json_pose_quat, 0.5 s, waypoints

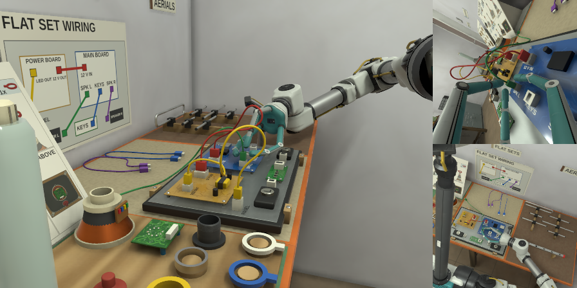R 498 -50 809, 16 95 -26, -8 -24 -97, 22, tips 0 -9 199, 25 13 202, -12 8 200. Base. Camera 315 671 1042, 32 -90 -29, -94 -34 1
{"arm": {"position": [0.498, -0.050, 0.809], "rotation": [0.609, -0.788, 0.084, -0.039], "gripper": 0.022, "thumb": [0.000, -0.009, 0.199], "index": [0.025, 0.013, 0.202], "middle": [-0.012, 0.008, 0.200]}, "base": [0.000, 0.000, 0.000]}

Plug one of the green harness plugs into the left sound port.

{"arm": {"position": [0.499, -0.067, 0.818], "rotation": [0.607, -0.790, 0.082, -0.041], "gripper": 0.021, "thumb": [0.000, -0.010, 0.199], "index": [0.023, 0.013, 0.199], "middle": [-0.011, 0.007, 0.200]}}
